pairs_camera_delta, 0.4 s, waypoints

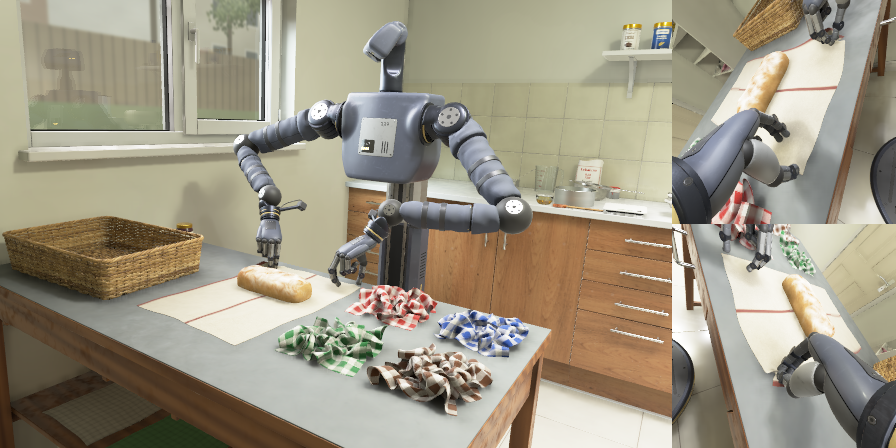R -188 123 1560, -3 98 18, 13 18 -97, 0, tips 15 46 121, 17 57 125, 3 54 123, -10 43 56, -22 41 51. L 34 156 1404, -6 98 20, 97 1 24, 44, tips 15 -17 125, 24 -77 126, 7 -77 125, -10 -40 66, -21 -39 60. Base. Camera 463, 4 -98 -21

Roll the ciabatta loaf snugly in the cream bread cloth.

R: position x=+0 y=+1 z=+0 thumb thumb_x=+6 thumb_y=+28 thumb_z=-17 index index_x=+2 index_y=-19 index_z=-8 middle middle_x=+2 middle_y=-14 middle_z=-8 ring ring_x=+0 ring_y=+0 ring_z=+0 little little_x=+0 little_y=+0 little_z=+1 | L: position x=+4 y=-1 z=+1 rotation rx=+0.0 ry=+0.1 rz=-0.5 grip=+1 thumb thumb_x=+0 thumb_y=+0 thumb_z=+0 index index_x=+0 index_y=+0 index_z=+0 middle middle_x=+0 middle_y=-1 middle_z=+1 ring ring_x=+0 ring_y=+0 ring_z=+0 little little_x=+0 little_y=+0 little_z=+0 | base forward=+0 left=+0 turn_left=+0.0
